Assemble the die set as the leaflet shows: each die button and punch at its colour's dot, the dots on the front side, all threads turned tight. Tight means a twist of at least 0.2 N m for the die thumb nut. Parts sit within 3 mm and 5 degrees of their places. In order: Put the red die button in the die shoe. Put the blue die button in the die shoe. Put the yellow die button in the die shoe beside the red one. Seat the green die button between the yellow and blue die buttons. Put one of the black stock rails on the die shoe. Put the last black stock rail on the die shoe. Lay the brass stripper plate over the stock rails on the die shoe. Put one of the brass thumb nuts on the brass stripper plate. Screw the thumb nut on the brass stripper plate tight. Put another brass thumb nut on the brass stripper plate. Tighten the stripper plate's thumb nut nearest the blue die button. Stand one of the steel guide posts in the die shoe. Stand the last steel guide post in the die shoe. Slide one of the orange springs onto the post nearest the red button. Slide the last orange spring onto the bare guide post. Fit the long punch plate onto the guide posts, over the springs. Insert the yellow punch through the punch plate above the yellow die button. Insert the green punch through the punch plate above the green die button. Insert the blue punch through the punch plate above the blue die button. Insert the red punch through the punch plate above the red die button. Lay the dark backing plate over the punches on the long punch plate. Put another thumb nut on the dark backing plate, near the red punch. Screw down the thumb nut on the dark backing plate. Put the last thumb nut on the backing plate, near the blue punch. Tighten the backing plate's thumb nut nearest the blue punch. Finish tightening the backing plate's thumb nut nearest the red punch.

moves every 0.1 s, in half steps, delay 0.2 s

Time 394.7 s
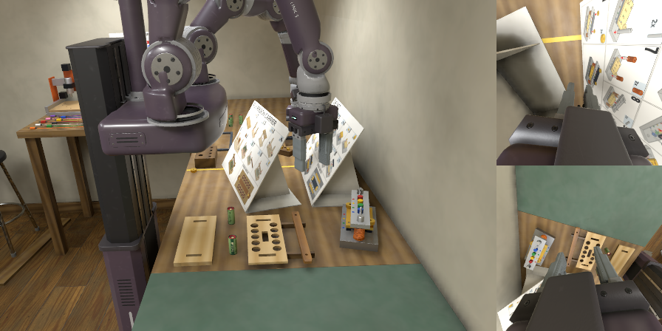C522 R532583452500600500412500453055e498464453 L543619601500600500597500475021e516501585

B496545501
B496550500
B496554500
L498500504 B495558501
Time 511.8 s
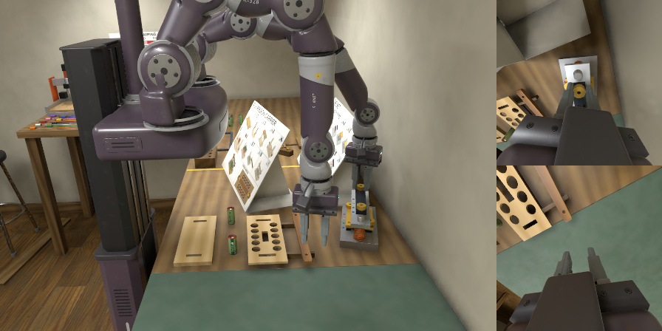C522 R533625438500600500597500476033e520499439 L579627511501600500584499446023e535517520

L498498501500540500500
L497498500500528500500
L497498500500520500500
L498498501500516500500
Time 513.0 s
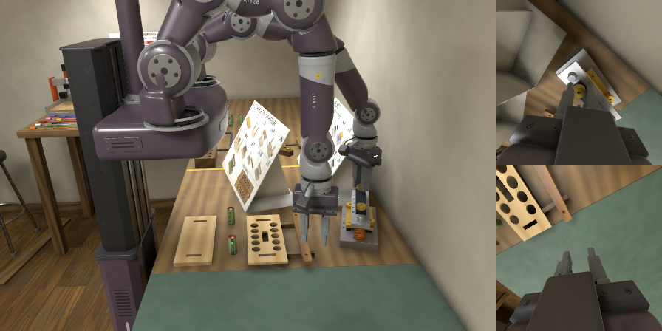C522 R533625438500600500597500476033e520499438 L580627511501600500542499409023e535517520

L497498500500518500500
L497498500500516500500
L496498501500516500500
L496498501500516500500
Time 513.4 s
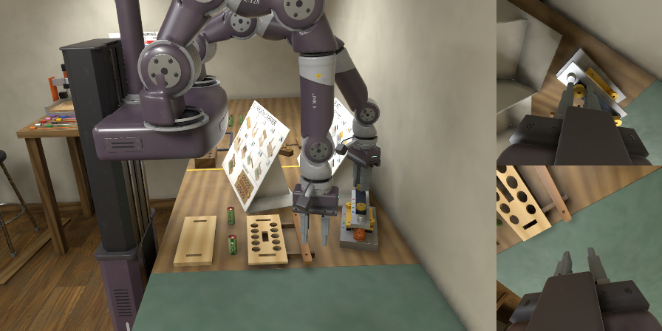C522 R533625438500600500597500476033e520499439 L580627511502600500531500405023e535517520

L498498501500516500500
L498498501500518500500
L496498501500518500500
L496498501500516500500
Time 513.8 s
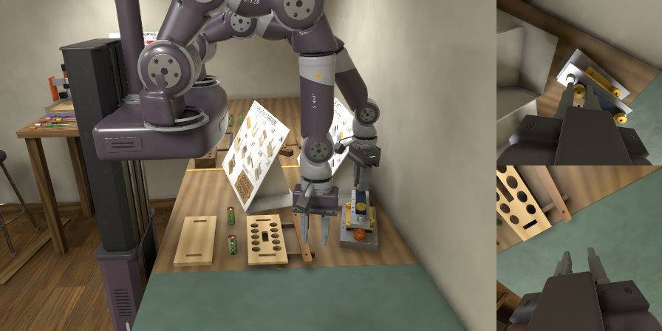C522 R533625438500600500597500476033e520499438 L580627511502600500520500402023e535517520

L498498501500516500500
L498498501500516500500
L498498501500516500500
L497498500500518500500
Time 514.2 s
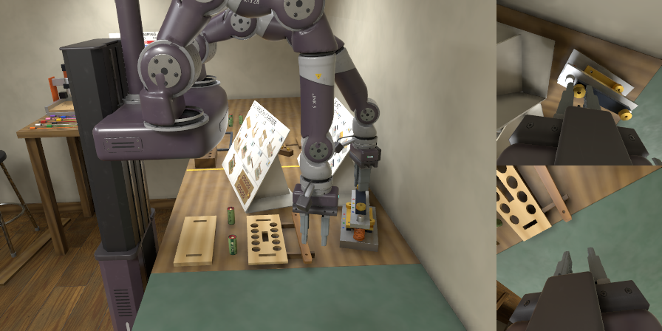C522 R533625438500600500597500476033e520499438 L580627511501600500509500400023e535517520

L496498501500518500500
L497498503500516500500
L498498501500516500500
L498498501500518500500
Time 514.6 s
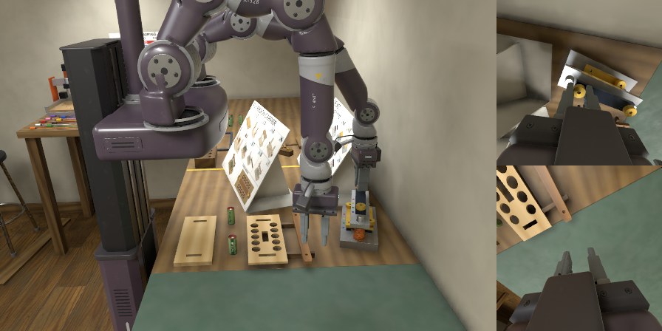C522 R533625438500600500597500476033e520499439 L580627511502600500497500400023e535517520

L497498503500518500500
L497498503500516500500
L497498503500516500500
L497498503502516499500
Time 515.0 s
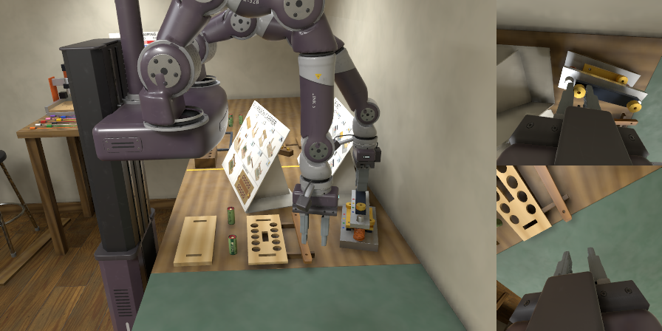C522 R533625438500600500597500476033e520499438 L580627511501600500485500401023e535517520

L497498503502518499500
L498498501500518500500
L498498501501518502500
L497498503500516500500
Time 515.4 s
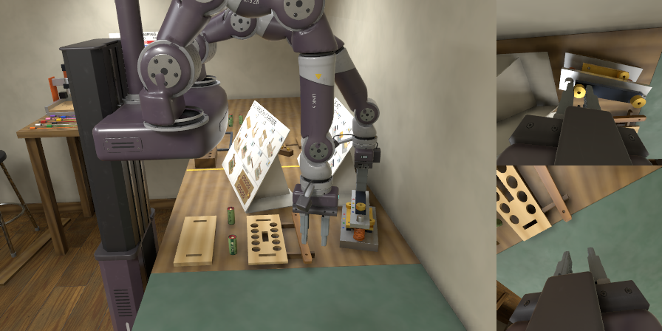C522 R533625438500600500597500476033e520499438 L580627511502600500474500403023e535517520

L496498501500514500500
hold
hold
R498498501500500500540 L497498503500502500510
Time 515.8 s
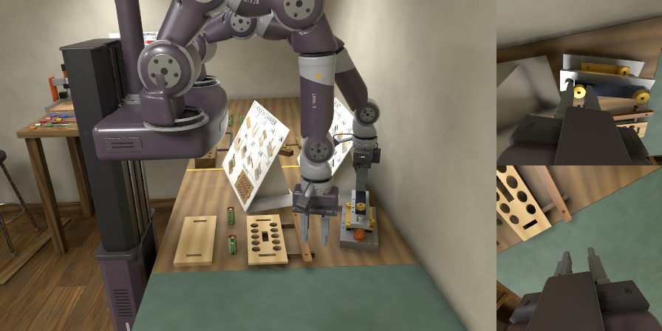C522 R533625438500600500597500476033e520499439 L580627511501600500466500406023e535517520

R497498500500500500540
R497498500500500500540
R498498501500500500529
hold
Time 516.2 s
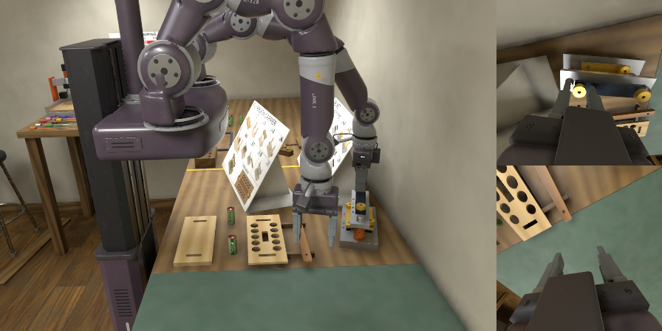C522 R533625438500600500597500476074e520499438 L579627512501600500465500406033e535517520

hold
hold
L497498500
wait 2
L498482501
L497464500500500500507
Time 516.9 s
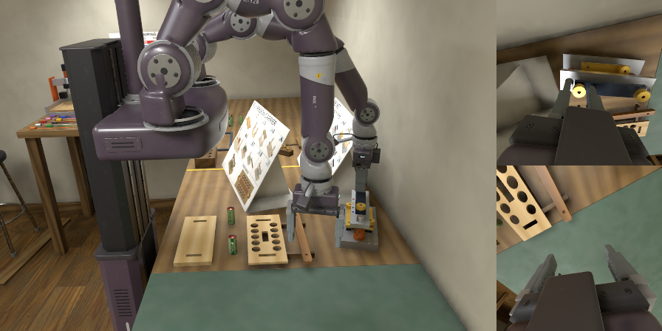C522 R533625438500600500597500476094e520499438 L579627511501600500465500406033e535517520

L496446498
L489438493500500500527
L474440478500494500500
L457446460500488500527
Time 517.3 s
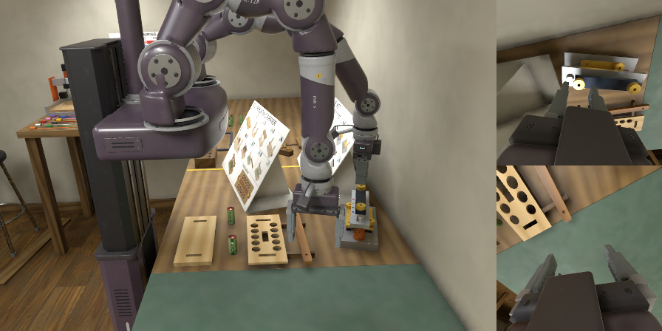C522 R533625438500600500597500476094e520499438 L579617511502600500465501406067e533508520

L449452454501484502500
R497498500 L448454452500484503500
L448454452500484503500
L449456457500486503500
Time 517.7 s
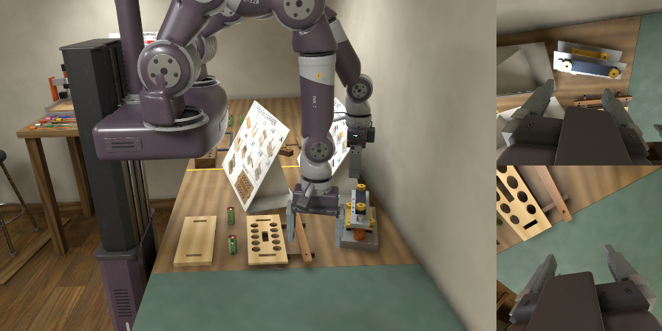C522 R533625438500600500597500476094e520499438 L569607502502600500475501403094e526496514

L460466468498490501500
L475480482498492501500
L488492492
hold
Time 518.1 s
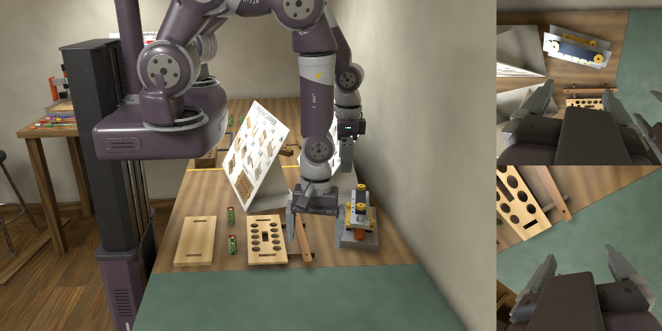C522 R533625438500600500597500476094e520499438 L561600494501600500483500401094e521488510

hold
hold
hold
hold
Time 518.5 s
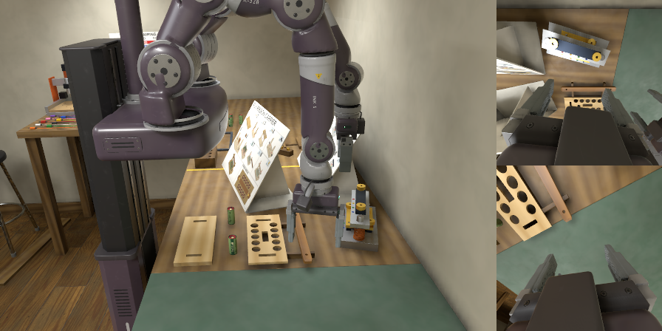C522 R533625438500600500597500476094e520499438 L561600494501600500484500401094e521488510

hold
hold
hold
hold
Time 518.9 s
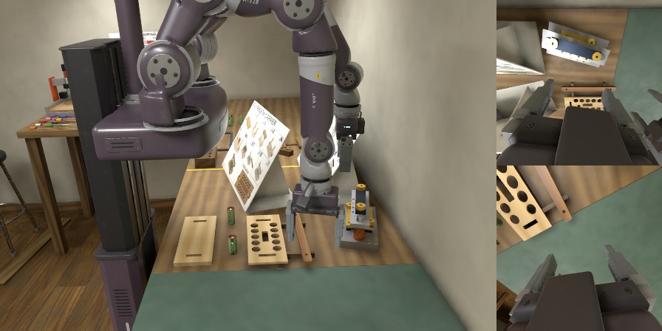C522 R533625438500600500597500476094e520499438 L561600494501600500484500401094e521488510

hold
hold
hold
hold
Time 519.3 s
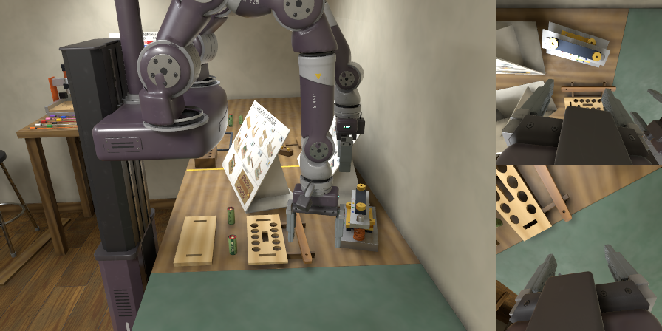C522 R533625438500600500597500476094e520499438 L561600494501600500484500401094e521488510

done
